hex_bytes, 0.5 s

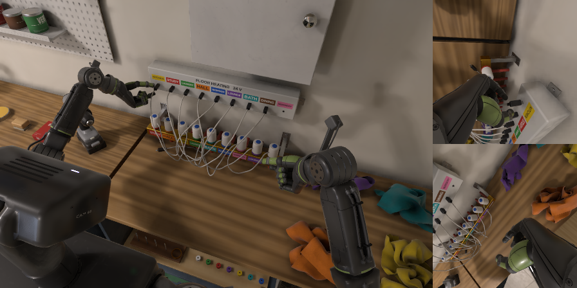R 146 565 474, -73 43 53, 60 78 19, 16, tips 15 25 124, 15 69 125, 6 43 74, -10 40 66, -22 39 59. L -235 630 890, 90 6 43, 8 -100 -3, 12, tips 15 -28 124, 15 -65 125, 6 -43 74, -10 -40 67, -21 -39 60. Base. Camera 875, 1 72 70, 100 -1 0

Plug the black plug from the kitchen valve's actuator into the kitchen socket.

800800800800800800D608008008008008008008008008008008008008008008007F37F9816800800800FFF7FF78D801810879802800800800800800800800800800800800800
